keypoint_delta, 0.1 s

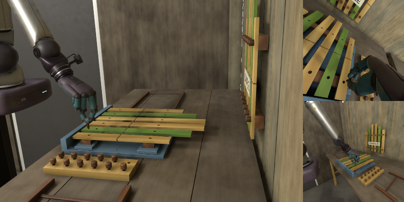R -216 261 824, 0 100 0, 88 0 -47, 6, tips 16 36 124, 24 55 125, 6 59 125, -10 43 56, -22 42 51. Base. Camera 362, -1 26 97, 100 5 0

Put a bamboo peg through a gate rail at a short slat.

R500505500506499497494499503t502512496i498494498m500493497r500500500l500500500
